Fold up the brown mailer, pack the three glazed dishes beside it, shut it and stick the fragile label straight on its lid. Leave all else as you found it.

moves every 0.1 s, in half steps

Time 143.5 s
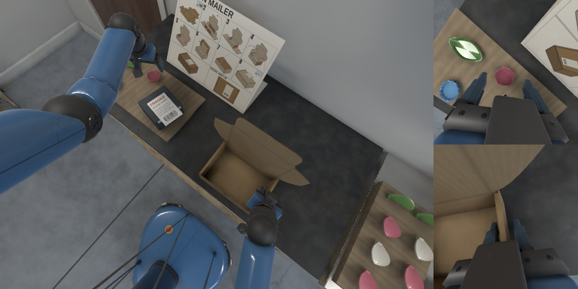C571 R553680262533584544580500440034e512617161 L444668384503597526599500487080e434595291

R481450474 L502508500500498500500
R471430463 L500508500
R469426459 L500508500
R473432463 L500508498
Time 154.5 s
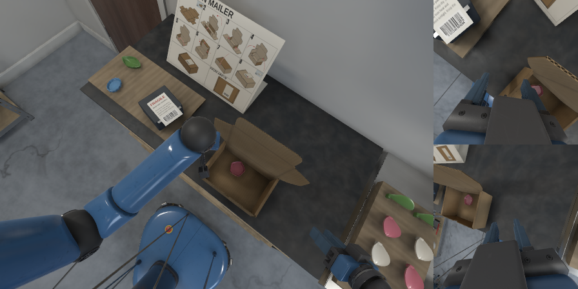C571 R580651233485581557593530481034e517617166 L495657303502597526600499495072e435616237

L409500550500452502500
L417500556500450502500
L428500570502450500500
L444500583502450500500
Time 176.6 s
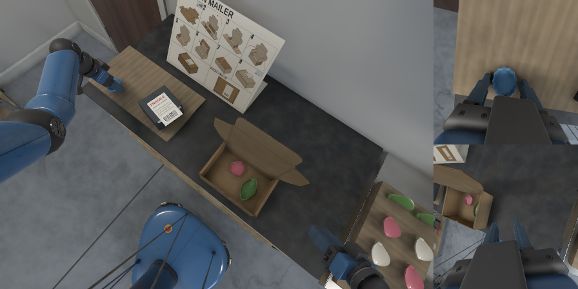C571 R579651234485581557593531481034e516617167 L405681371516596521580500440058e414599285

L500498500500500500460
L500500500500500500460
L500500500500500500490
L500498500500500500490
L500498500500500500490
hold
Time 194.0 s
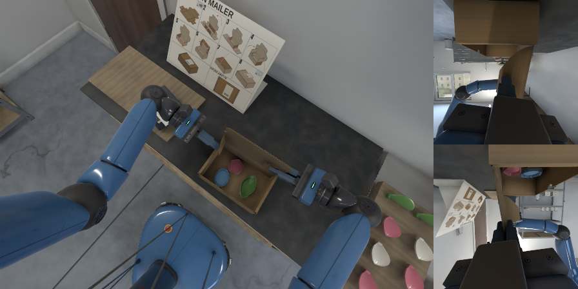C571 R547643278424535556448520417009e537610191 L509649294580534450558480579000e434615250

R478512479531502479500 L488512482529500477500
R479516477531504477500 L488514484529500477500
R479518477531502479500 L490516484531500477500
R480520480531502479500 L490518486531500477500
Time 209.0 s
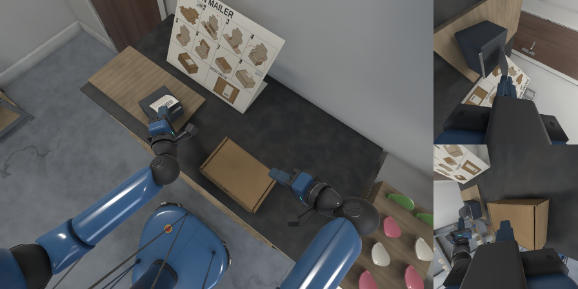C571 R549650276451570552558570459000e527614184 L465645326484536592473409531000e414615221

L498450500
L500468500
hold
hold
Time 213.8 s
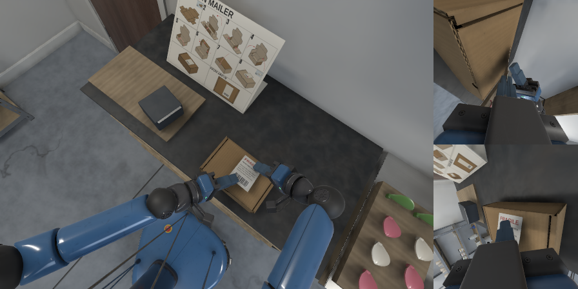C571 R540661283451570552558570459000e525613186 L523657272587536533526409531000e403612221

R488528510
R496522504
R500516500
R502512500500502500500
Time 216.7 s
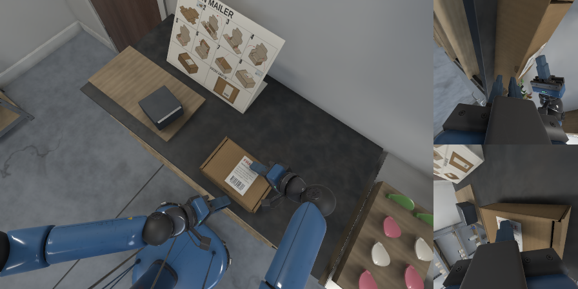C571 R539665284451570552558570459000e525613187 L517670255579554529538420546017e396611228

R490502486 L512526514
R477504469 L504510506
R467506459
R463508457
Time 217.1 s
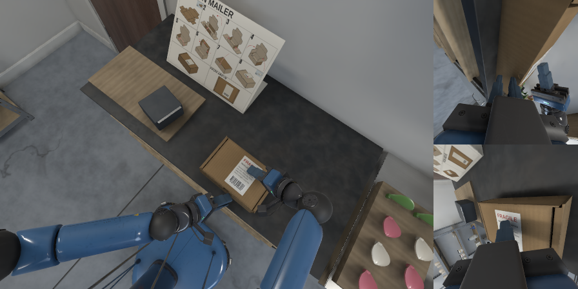C571 R536665280452570552558570459000e522614181 L518674257579554529538420546016e399611228

R463508457
R465506457
R465506457
R465506459
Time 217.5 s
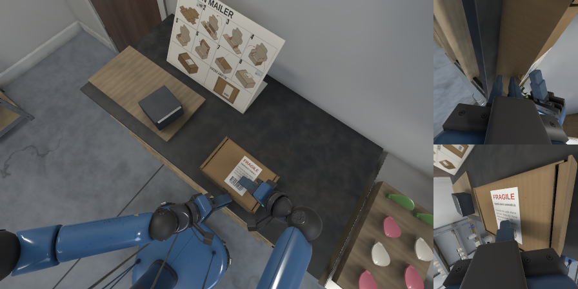C571 R528666271452570553558570459000e516616172 L518674257579554529538420546016e399612228

R475506469
hold
hold
hold
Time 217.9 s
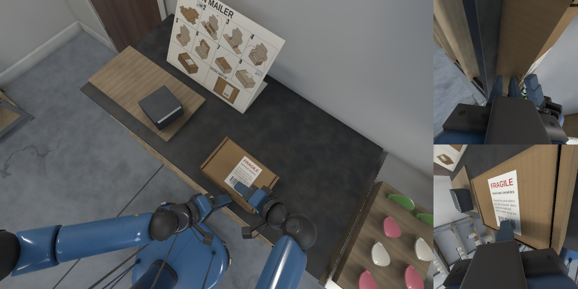C571 R526666268452570553558570459000e514616168 L518674257579554529538420546016e399612228

R500482494498498500540 L490474488498500502534
R504460492498500500540 L479450477
R514450488500500500540 L476448487492498508500
R522452483500500500540 L480454506486498512500
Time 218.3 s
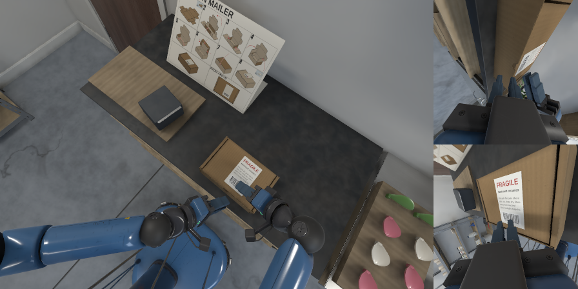C571 R527659266452571552558570458017e513616167 L515665255577558528540423549020e394610228

R533458479500500500526 L486456516482500514500
R543464475 L490458518482500516500
R549466473 L492458520482502516500
R549466471 L490458520480502516500
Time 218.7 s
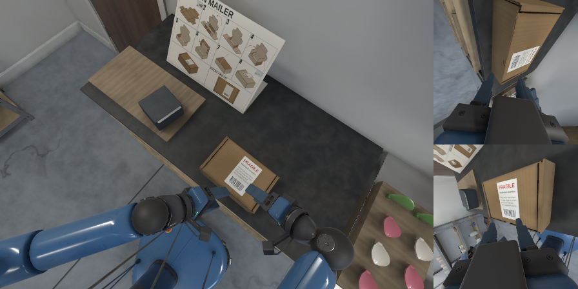C571 R536650260452571552558570458043e514616168 L512656258570569519548435559050e395610221

R545466471 L490458520480500516500
R541468473 L488460518482500516500
R524480485 L492476512490500510500
L498494504
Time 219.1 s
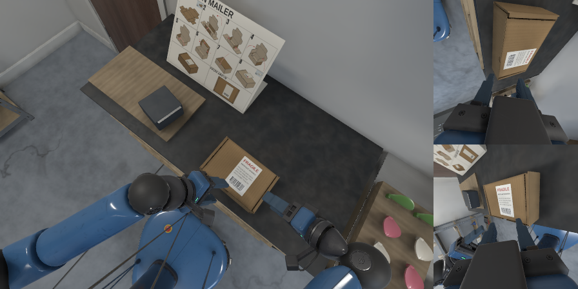C571 R544644255452570552558570458043e516616169 L510648262563577509554448566050e403612219

hold
hold
R500500500
hold
R500502498
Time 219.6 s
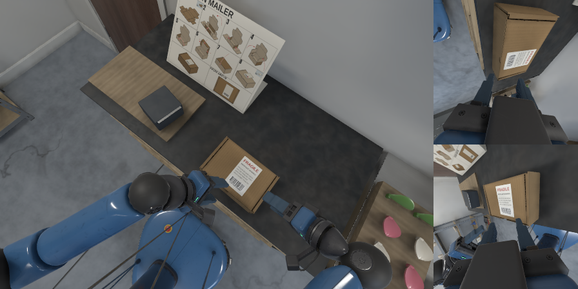C571 R544644255452571552558570458043e516616169 L509648262562578509554449566050e403612219

R500504498 L500504500
hold
R500502500
hold
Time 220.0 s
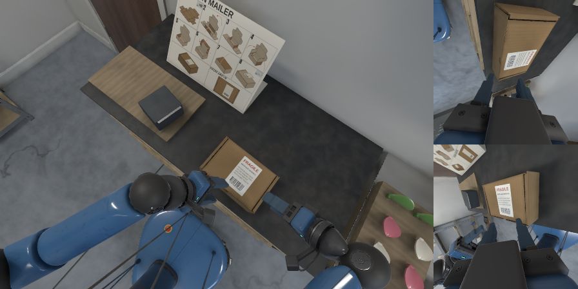C571 R544645255452571552558570458043e516616169 L510648262562578509554449566050e403612219

hold
hold
hold
hold
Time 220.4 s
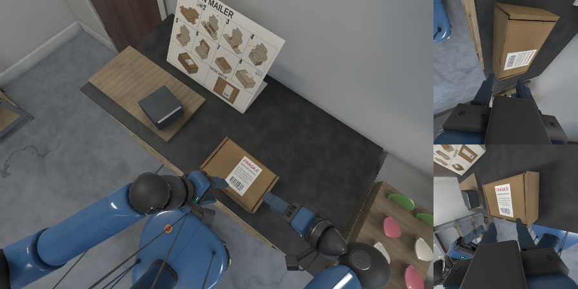C571 R544645255452571552558570458043e516616169 L509648262562578509554449566050e403612219

hold
hold
hold
hold
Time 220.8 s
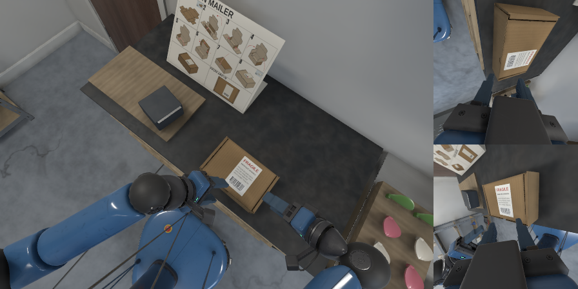C571 R544645255452571552558570458043e516616169 L509648262562578509554449566050e403612219

done
